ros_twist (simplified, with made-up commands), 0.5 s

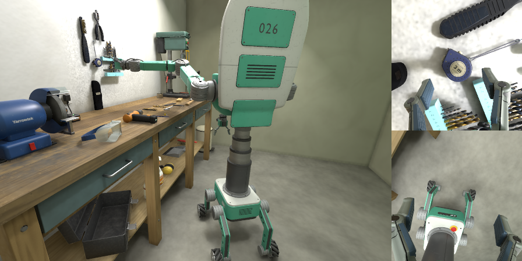R 401 -7 425, 0 0 -100, 0 -100 0, 116. L 467 891 983, 26 97 4, 16 -8 98, 80. Base. Camera -1070 538 958, 93 -20 -31, -20 -98 3

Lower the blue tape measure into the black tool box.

right_twist: {linear: {x: 0.000, y: 0.000, z: 0.000}, angular: {x: 0.00, y: 0.00, z: 0.00}}
right_gripper: {position: 0.116}
left_twist: {linear: {x: 0.030, y: 0.098, z: 0.002}, angular: {x: 0.00, y: -0.01, z: 0.00}}
left_gripper: {position: 0.080}
cmd_vel: {linear: {x: 0.000, y: 0.000}, angular: {z: 0.000}}
